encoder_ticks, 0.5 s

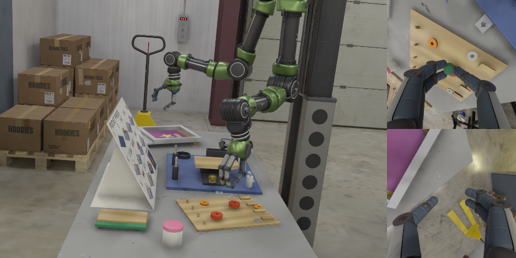R joints 24 7 91 0 -108 0, 521 -414 141, 46 -21 -86, 79 -35 51, 52, tips 0 -35 145, 12 34 146, -12 34 147. L joints 51 -10 99 -11 -106 -13, 269 492 74, 21 31 -93, -76 -55 -35, 11, tips 0 12 145, 12 -17 147, -12 -15 146. Torso joints 835. Base. Camera 492 1853 587, -6 -97 -24, -100 4 8
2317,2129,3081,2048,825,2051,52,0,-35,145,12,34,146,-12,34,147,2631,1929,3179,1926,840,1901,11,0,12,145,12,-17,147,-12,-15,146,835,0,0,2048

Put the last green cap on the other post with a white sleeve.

2317,2130,3081,2048,825,2051,52,0,-35,145,12,34,146,-12,35,147,2750,1823,3282,2216,809,2264,0,0,6,143,12,-11,145,-12,-10,145,835,0,0,2048
